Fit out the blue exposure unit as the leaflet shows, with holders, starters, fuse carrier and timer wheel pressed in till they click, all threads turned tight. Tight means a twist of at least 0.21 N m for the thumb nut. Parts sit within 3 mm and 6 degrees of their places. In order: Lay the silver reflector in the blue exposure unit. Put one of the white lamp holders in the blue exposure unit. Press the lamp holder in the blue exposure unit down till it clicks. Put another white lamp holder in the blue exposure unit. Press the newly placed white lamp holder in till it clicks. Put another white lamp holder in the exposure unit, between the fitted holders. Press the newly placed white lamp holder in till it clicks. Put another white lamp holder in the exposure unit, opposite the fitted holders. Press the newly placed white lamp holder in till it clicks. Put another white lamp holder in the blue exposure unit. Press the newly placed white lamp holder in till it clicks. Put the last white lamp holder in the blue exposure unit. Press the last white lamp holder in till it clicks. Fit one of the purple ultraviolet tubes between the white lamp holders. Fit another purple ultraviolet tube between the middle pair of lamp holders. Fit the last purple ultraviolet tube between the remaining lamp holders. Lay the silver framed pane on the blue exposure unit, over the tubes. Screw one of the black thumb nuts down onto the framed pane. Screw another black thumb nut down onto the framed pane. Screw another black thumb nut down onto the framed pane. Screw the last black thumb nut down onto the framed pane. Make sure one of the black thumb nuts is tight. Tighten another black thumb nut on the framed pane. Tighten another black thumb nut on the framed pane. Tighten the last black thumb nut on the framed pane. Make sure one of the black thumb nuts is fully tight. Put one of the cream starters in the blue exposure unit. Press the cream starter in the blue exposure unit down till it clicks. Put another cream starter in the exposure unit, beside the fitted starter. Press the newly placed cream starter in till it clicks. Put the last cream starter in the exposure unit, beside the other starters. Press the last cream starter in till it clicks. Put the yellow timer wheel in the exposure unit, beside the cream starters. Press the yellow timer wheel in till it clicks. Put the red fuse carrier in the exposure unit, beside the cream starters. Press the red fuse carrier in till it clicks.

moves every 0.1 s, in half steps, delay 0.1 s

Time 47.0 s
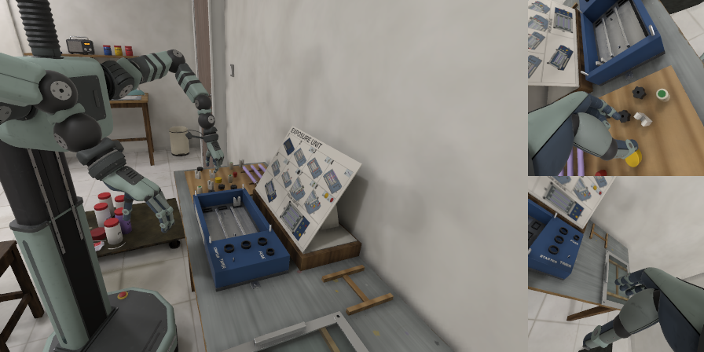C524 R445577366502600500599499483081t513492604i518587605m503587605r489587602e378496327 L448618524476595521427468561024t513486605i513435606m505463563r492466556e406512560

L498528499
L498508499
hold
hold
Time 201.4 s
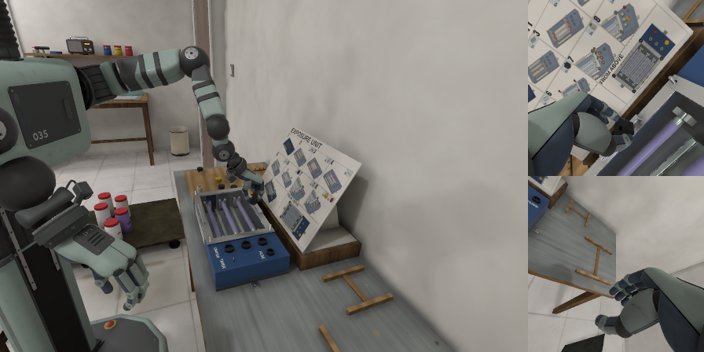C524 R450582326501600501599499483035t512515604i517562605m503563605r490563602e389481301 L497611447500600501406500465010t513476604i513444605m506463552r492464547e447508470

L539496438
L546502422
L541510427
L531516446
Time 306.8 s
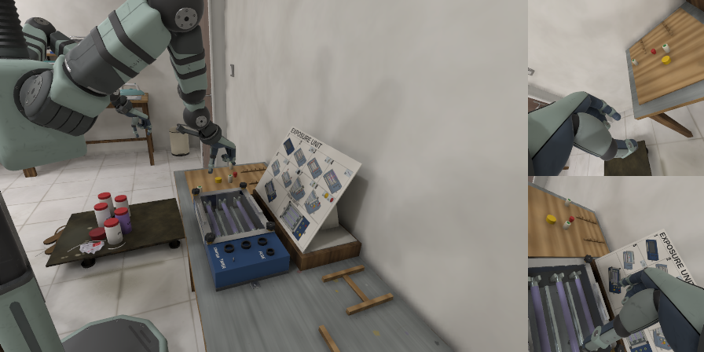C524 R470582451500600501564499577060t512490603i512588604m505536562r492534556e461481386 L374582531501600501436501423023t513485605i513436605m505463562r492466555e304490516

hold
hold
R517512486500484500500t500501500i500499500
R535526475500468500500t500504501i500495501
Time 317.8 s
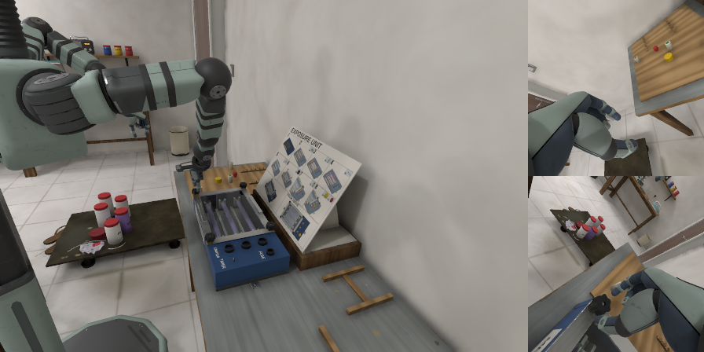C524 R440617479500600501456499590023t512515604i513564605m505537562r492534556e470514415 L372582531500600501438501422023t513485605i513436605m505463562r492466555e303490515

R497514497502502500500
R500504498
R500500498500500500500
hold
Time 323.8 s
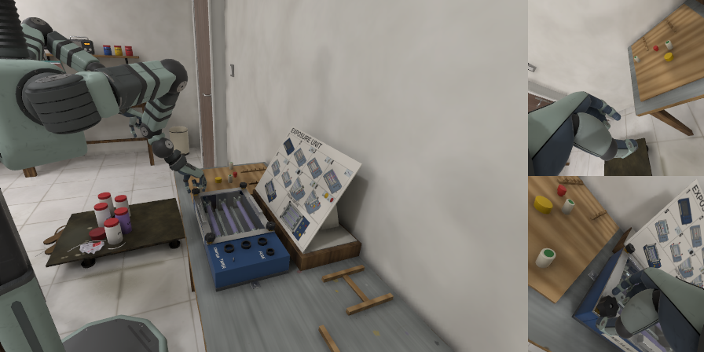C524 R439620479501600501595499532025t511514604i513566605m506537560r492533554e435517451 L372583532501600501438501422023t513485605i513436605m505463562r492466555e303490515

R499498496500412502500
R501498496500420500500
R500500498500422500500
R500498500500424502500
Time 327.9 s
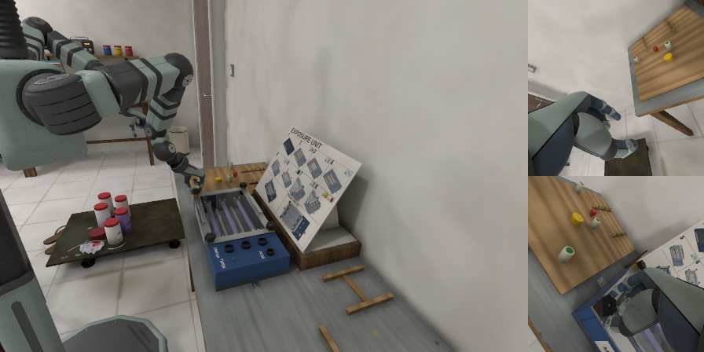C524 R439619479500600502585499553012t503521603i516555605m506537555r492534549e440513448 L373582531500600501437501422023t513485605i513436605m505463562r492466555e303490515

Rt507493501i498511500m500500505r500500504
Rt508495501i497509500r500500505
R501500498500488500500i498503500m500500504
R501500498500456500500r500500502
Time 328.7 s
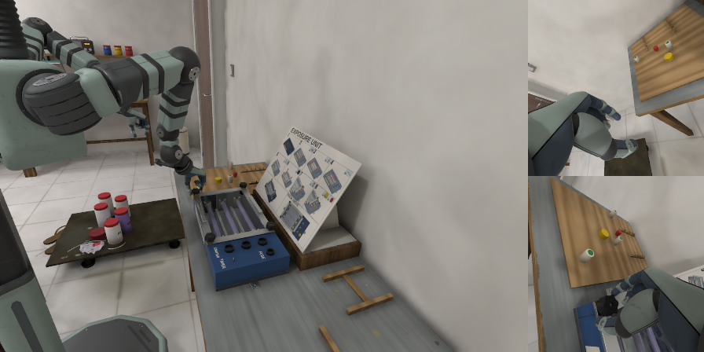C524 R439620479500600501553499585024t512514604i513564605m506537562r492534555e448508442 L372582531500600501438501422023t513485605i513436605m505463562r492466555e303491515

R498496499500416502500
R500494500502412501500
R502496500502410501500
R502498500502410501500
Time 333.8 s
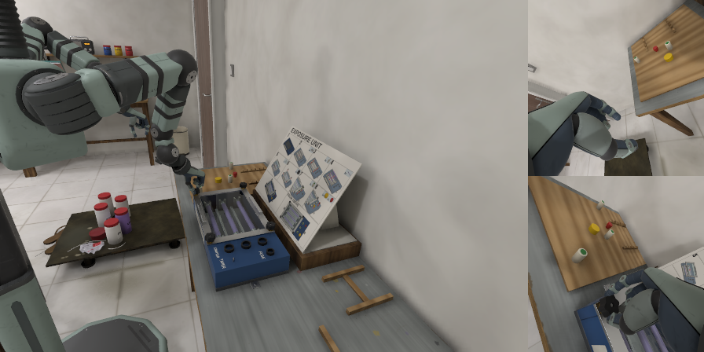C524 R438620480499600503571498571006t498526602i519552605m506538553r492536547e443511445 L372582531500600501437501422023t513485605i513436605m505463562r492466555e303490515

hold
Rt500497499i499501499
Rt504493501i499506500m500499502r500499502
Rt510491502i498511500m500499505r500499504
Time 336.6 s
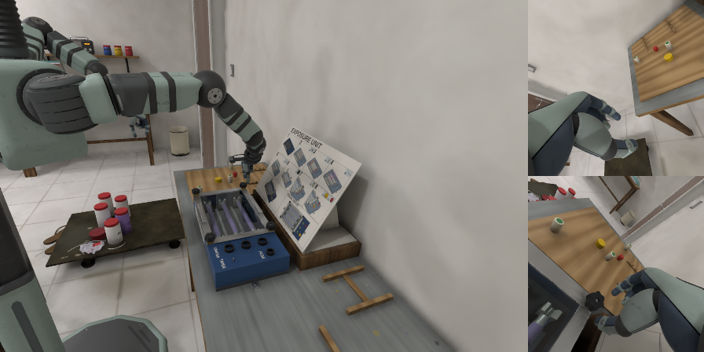C524 R486613496500600502474498596024t512514605i513564605m505537562r492534555e465521426 L372582531500600501438501422023t513485605i513436605m505463562r492466555e303490515

R498498499
hold
hold
R498498499
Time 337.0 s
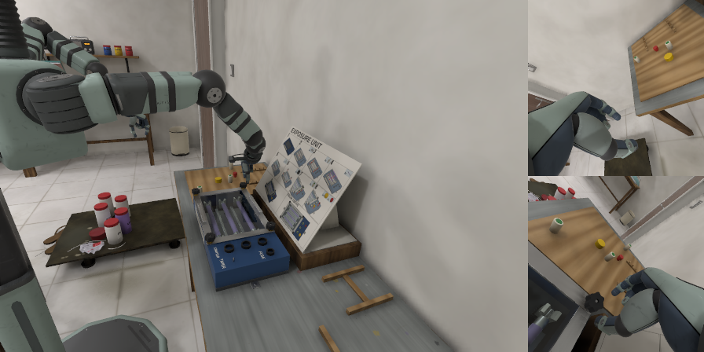C524 R486613496500600502474498597024t512514605i513564605m505537562r492534555e465521426 L372582531500600501438501422023t513485605i513436605m505463562r492466555e303490515

hold
hold
hold
R487510497
R479520497498502500500
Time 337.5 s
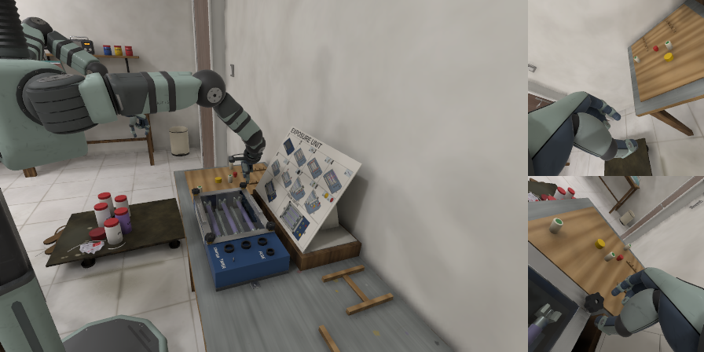C524 R485613496500600502474498597024t512514605i513564605m505537562r492534555e464521426 L372582531500600501438501422023t513485605i513436605m505463562r492466555e303490515

R485526495
R493526497
R498516499
hold
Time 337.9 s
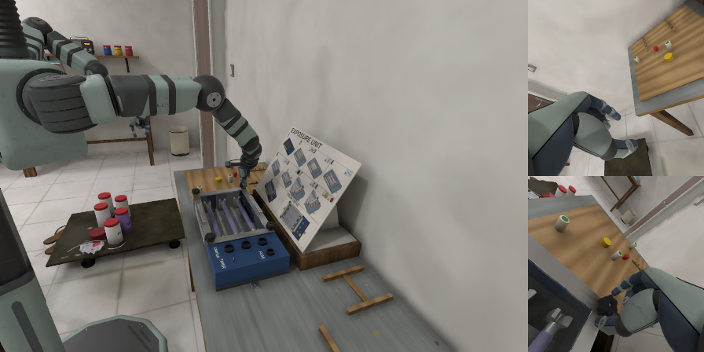C524 R483619496500600501475499597024t512514605i513564605m505537562r492534555e464524427 L372582531500600501438501422023t513485605i513436605m505463562r492466555e303490515

hold
R497498497
hold
Rt501502500i500499500
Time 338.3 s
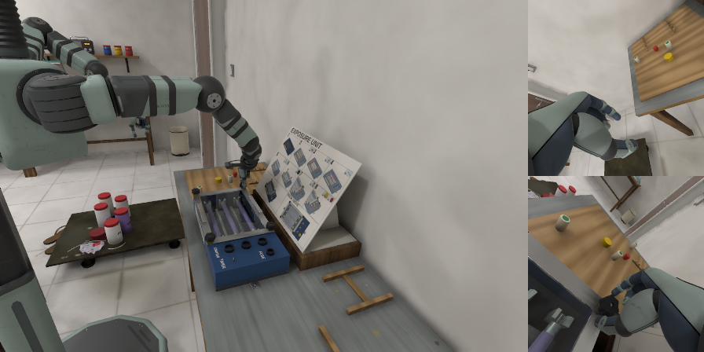C524 R482619496500600501475499597024t512514605i513564605m505537562r492534555e464525428 L372582531500600501438501422023t513485605i513436605m505463562r492466555e303490515

Rt501505500i500496500
R500498498
Rt500505500i499496500
Rt500504500i500496500
Rt500504500i500496500
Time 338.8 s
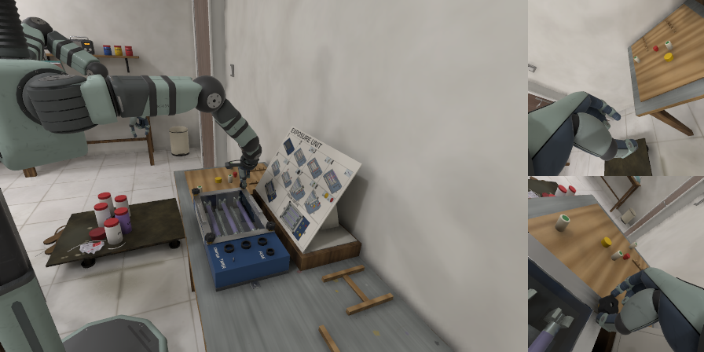C524 R483619496500600501475499597017t513519605i513561605m505537562r492534555e464525428 L372582531500600501438501422023t513485605i513436605m505463562r492466555e303490515

Rt500504500i500496500
Rt500505500i500496500
Rt500499500i500496500
Rt500502499i500499500
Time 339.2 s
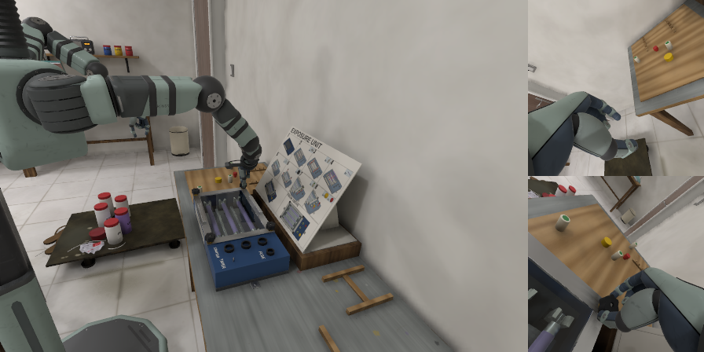C524 R483619496500600501475499597012t513522605i513557605m505537562r492534555e464525428 L372582531500600501438501422023t513485605i513436605m505463562r492466555e303490515

Rt501512496i501490497m500500499r500500499
Rt502523492i503480493m501500497r500500498
Rt503529489i504474489
Rm500500497r500500498
Rm500500497r500500498
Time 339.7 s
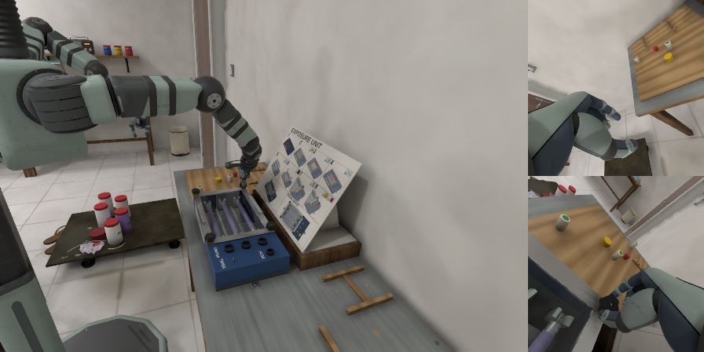C524 R483620496500600501475499597009t513524604i514555605m506537560r492534553e464525428 L372582531500600501438501422023t513485605i513436605m505463562r492466555e303490515

Rr500500498
Rm500500497r500500498
Rr500500498
R498498499500506500500
R498498499500538500500m500500498r500500498e503482497
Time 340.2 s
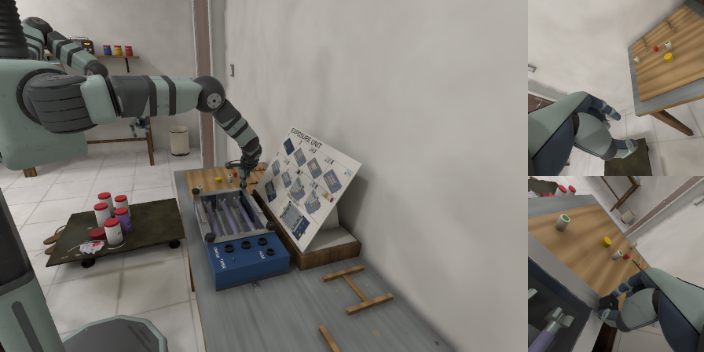C524 R483620496500600501475499597009t513524604i514555605m505537556r492534551e464525428 L372582531500600501438501422023t513485605i513436605m505463562r492466555e303490515

R498498499502574500500
R500498500502588500500
R500498500500592498500t508527489m500501498r500501499
R502498500500592498500
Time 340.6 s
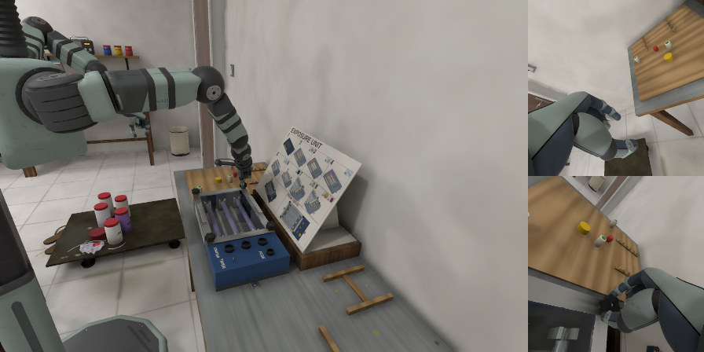C524 R482620496499600502521499598009t508524604i515555605m505537554r492534549e463518427 L372582531500600501438501422023t513485605i513436605m505463562r492466555e303490515

R504498499500592498500t512527489r500501499
R503498497500590500500t515527489r500501499
R505496495500594500500
R504496493500594498500t519528489i501478490r500501499
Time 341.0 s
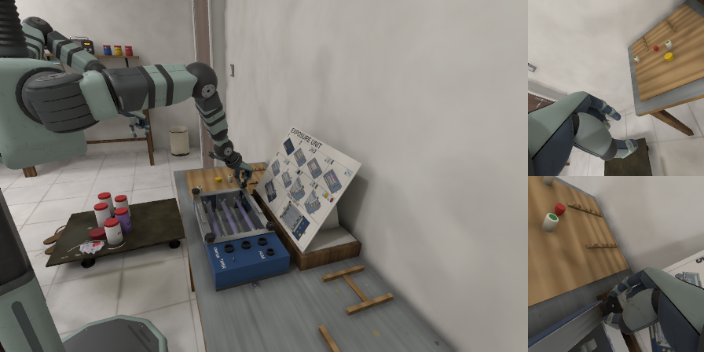C524 R482620497499600502578500562008t502525603i516553605m505538553r492535548e458518435 L372583532500600501438501422023t513485605i513436605m505463562r492466555e303490515

R504496493500588498500t522528488
R502496489498556499500
Rt526528488
R501496487498506500500
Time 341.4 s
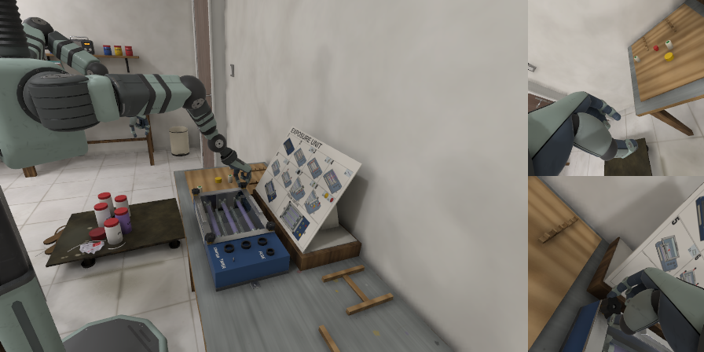C524 R482620497500600502600500510006t499526602i517552604m505538553r492536547e448527444 L372583532500600501438501422023t513485605i513436605m505463562r492466555e303490515

hold
hold
Rt517522493i500482492
R501494487t507507499i499494498
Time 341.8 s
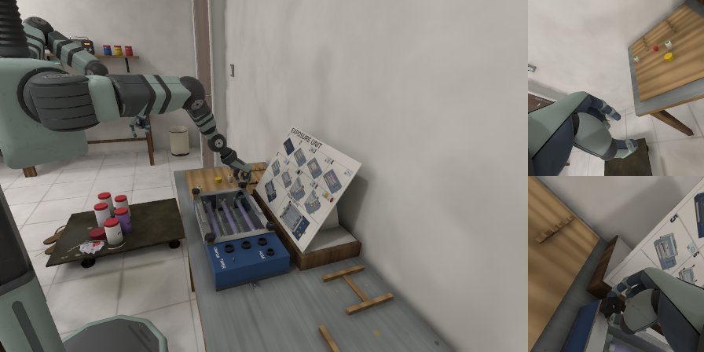C524 R482620497500600502600500508006t499526602i517552605m505538553r492536547e448527444 L372583531500600501438501422023t513485605i513436605m505463562r492466555e303490515

Rt500499500i499500500
Ri499501500
Rt501498500i499501500
Rt501499500
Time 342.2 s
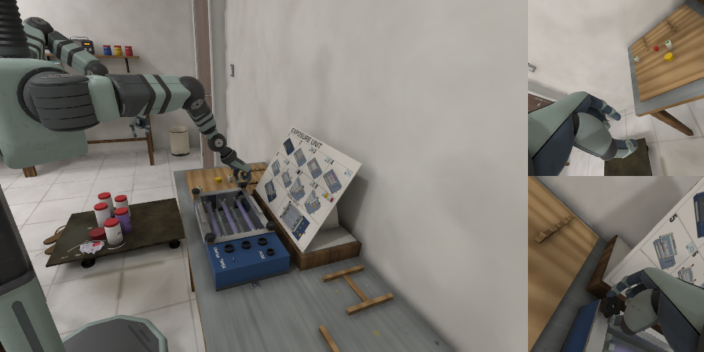C524 R482620497500600502600500508008t498525602i518554605m505538553r492536547e448527444 L372583532500600501438501422023t513485605i513436605m505463562r492466555e303490515

Rt501497500i499502500
Rt505491501i498507500m500499503r500499502
Rt509490502i497512500m500500505r500498505
R499498496t510492502i495512500m500500506r500498506
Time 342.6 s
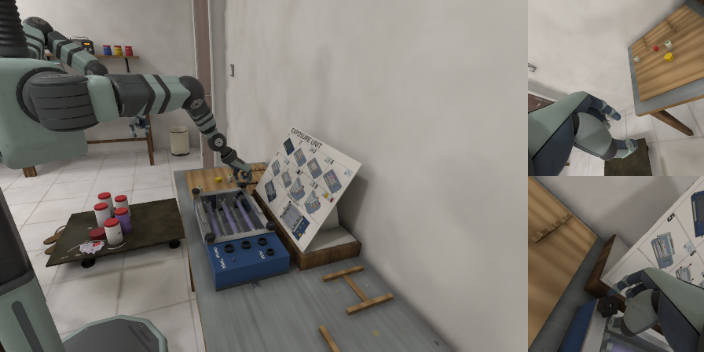C524 R483619496500600501600500507014t500522602i518558605m505537553r492536547e448527444 L372582531500600501438501422023t513485605i513436605m505463562r492466555e303490515

R500484498t508497501i496506500m500500505r500499505
R499470496500498500500t506499501i498500500m500500504r500500504
R496466484500490500500i499497500m500499503
R494468475500480500500i500496500
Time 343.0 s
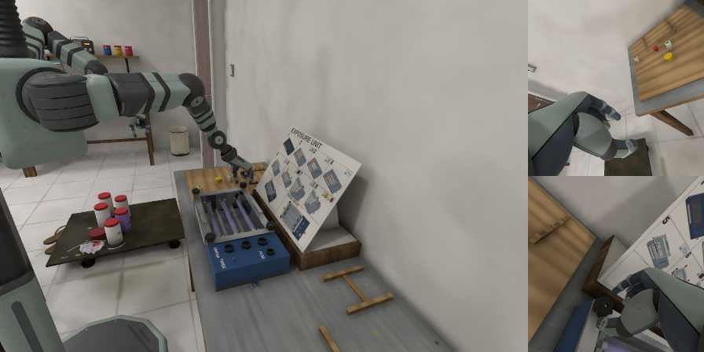C524 R483616496500600501600500507025t510514604i513568605m505537560r492534554e448524444 L372583531500600501438501422023t513485605i513436605m505463562r492466555e303490515

R494478466500472500500m500500502r500500501
R495488462500466500500m500500501
R495494460500464500500e538472452
R493496461500464502500e538478450
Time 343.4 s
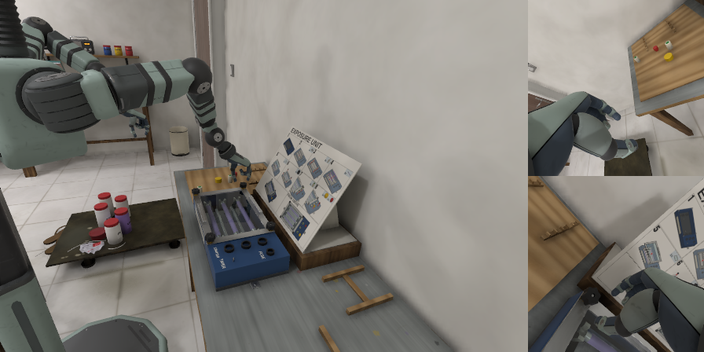C524 R482611490501600501596499528024t512514605i513564605m505537562r492534555e455514436 L372582531500600501438501422023t513485605i513436605m505463562r492466555e303490515

R491498461500464502500
R491498461500464500500
R493498461500464500500
R493498463500464500500
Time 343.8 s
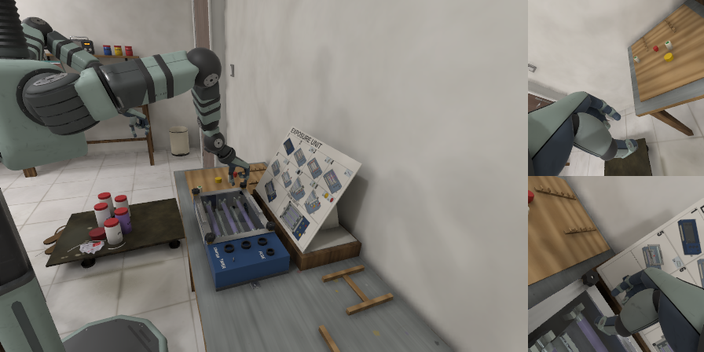C524 R480611482501600501585499553024t512514605i513564605m505537562r492534555e463508425 L372582531500600501438501422023t513485605i513436605m505463562r492466555e303490515

R491500461500464500500
R491500461500464502500
R493498461500464502500
R493500461500464500500
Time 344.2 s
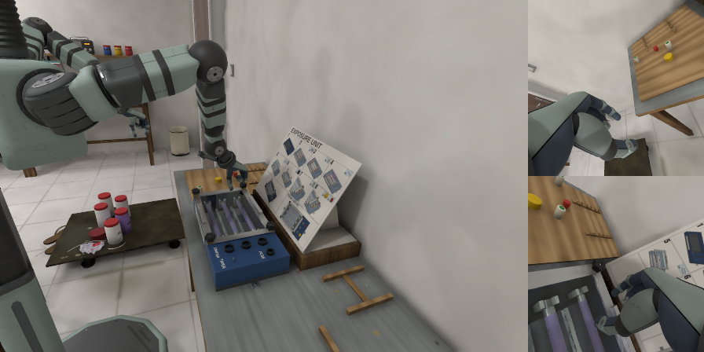C524 R478611474501600501567499574024t512514605i513564605m505537562r492534555e468505414 L372582531500600501438501422023t513485605i513436605m505463562r492466555e303490515

R493500463500464500500
R493500463500464500500
R491498461500464500500e513504452
R491498461500464500500e512504452
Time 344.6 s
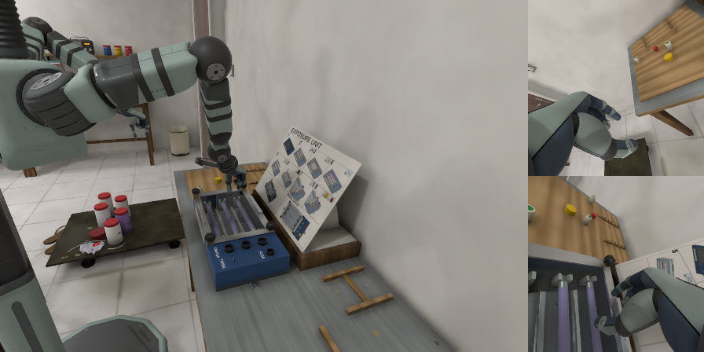C524 R477611465501600501544499590024t512514605i513564605m505537562r492534555e471504403 L372582531500600501438501422023t513485605i513436605m505463562r492466555e303490515

R491500461500464500500
R493500461500462500500
R493498463500464500500
R491500463500464500500
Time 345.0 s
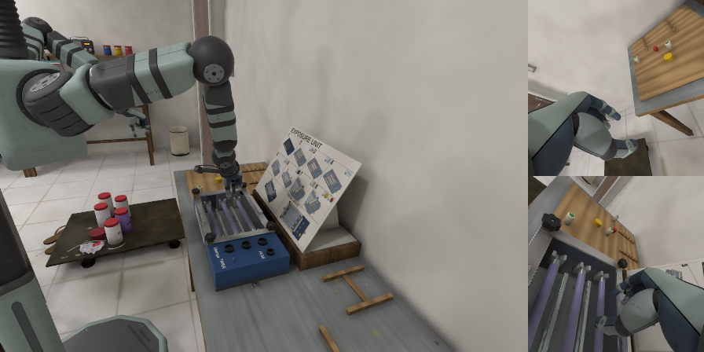C524 R476611457501600501517498598024t512514605i513564605m505537562r492534555e473504393 L372582531500600501438501422023t513485605i513436605m505463562r492466555e303491515

R491500463500464500500
R491500461498464500500
R491500461498464500500
R491500461500464502500
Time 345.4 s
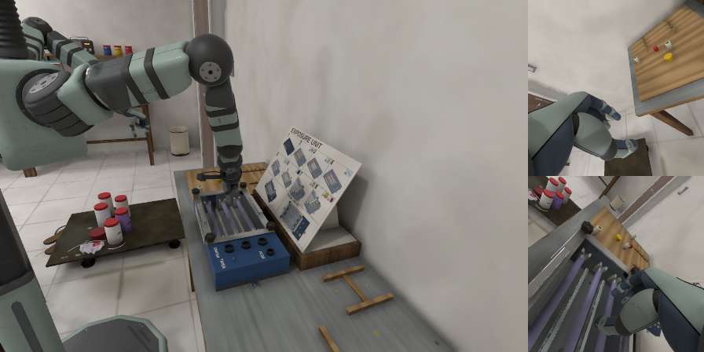C524 R474611449501600501490499599024t512514605i513564605m505537562r492534555e473503388 L372582531500600501438501422023t513485605i513436605m505463562r492466555e303491515

R491498463500464502500
R493498463500464500500
R491500463500464500500
R491500463498464500500
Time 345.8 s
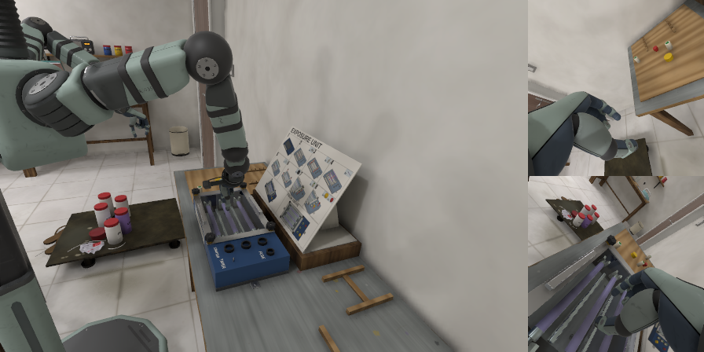C524 R473611441500600501462499593024t512514605i513564605m505537562r492534555e473502386 L372582531500600501438501422023t513485605i513436605m505463562r492466555e303491515

R491498463498464500500
R491500461500464500500e500500502
R491500461500466500500
R491500461500466500500
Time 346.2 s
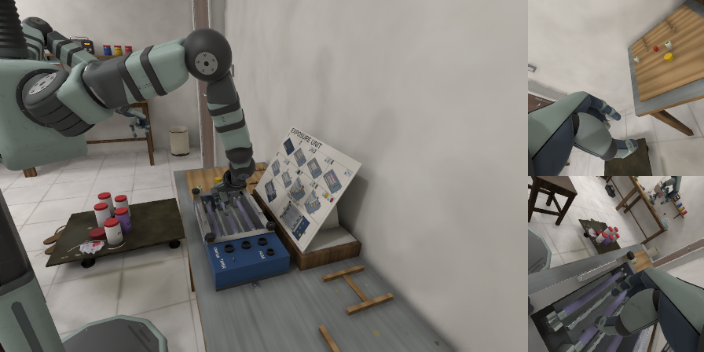C524 R471611433500600501438499579024t512514605i513564605m505537562r492534555e473501386 L372582531500600501438501422023t513485605i513436605m505463562r492466555e303490515

R489500463500464500500
R490500465500464500500
R491500463498464500500
R491500461498464500500
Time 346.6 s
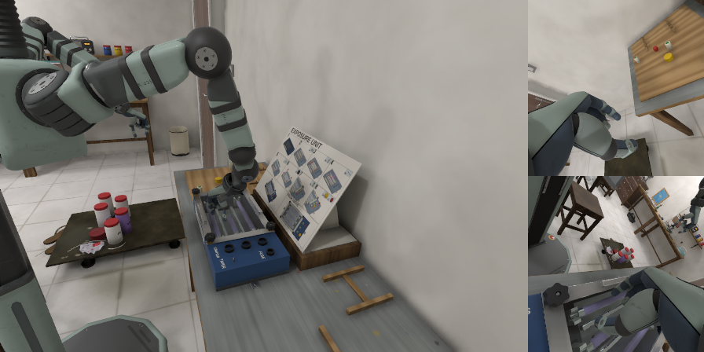C524 R470612424500600501419499559024t512514605i513564605m505537562r492534555e472500390 L372582531500600501438501422023t513485605i513436605m505463562r492466555e303490515

R491500463500464500500
R491502463500464500500
R491506463500466500500
R492510467500470500500
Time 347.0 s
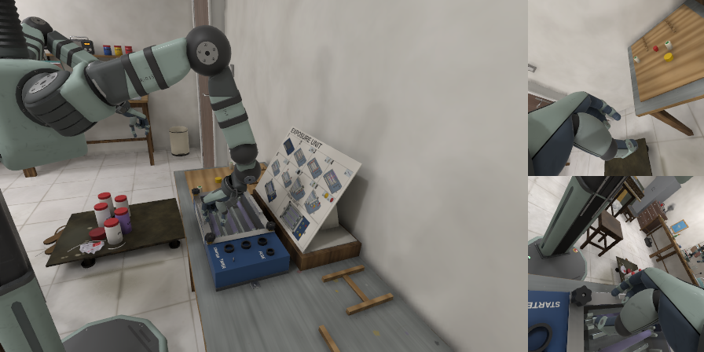C524 R468612416500600501406500534024t512514605i513564605m505537562r492534555e471500396 L372582531500600501438501422023t513485605i513436605m505463562r492466555e303490515

R493508479500482500500
hold
hold
hold
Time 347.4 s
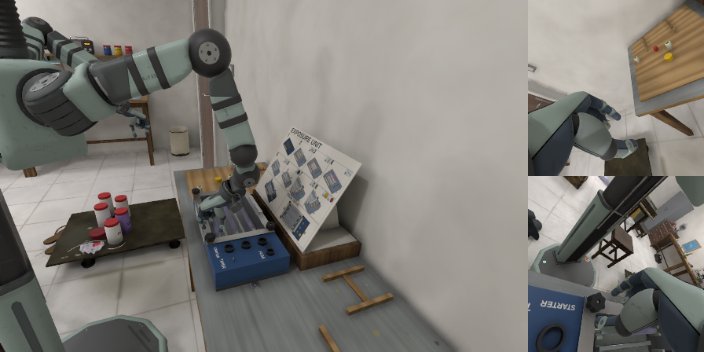C524 R467614412500600501402500521024t512514605i513564605m505537562r492534555e471501400 L372582531500600501438501422023t513485605i513436605m505463562r492466555e303490515

R494510491
R492520485500502498500
R493526487
R496524493500502500500
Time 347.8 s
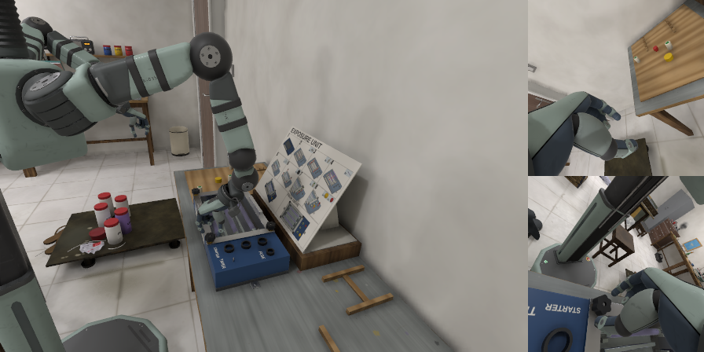C524 R466617410500600500402500521024t512514605i513564605m505537562r492534555e472502400 L372582531500600501438501422023t513485605i513436605m505463562r492466555e303490515

R497514497
hold
hold
hold
Rt501504500i500496500
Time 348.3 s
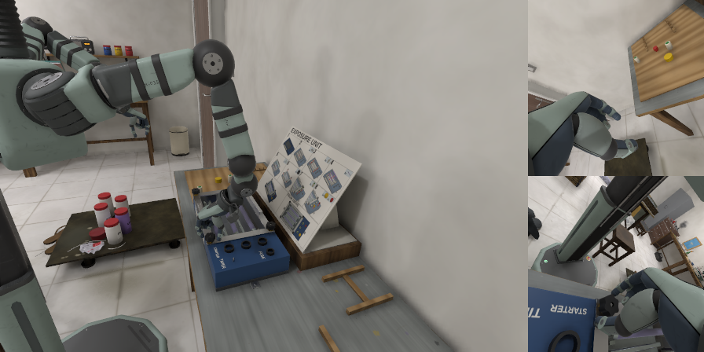C524 R466620410500600501402500522024t512514605i513564605m505537562r492534555e473505400 L372582531500600501438501422023t513485605i513436605m505463562r492466555e303490515

R500500500t501505500i500495500
Rt501505500i500495500
Rt500505500i500495500
R498498499t500505500i500495500
